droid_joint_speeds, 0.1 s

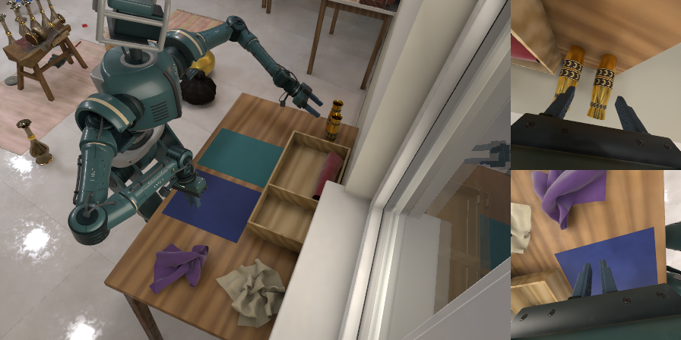R joints 78 63 -87 142 70 -88 -7, 319 -210 120, 17 -2 -99, -98 8 -17, 16. L joints 68 79 -90 102 21 -29 76, 563 451 121, 85 8 -52, -12 99 -4, 74. Torso joints 369. Base. Camera 711 -791 1102, -20 62 -76, 92 38 6

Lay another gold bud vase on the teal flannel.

[0.00, 0.00, 0.00, 0.00, 0.00, 0.00, 0.00, 0.86, -0.04, 0.00, -0.05, -0.25, -0.03, 0.40, -0.15, 0.33, 0.000, 0.000, 0.000, 0.00]
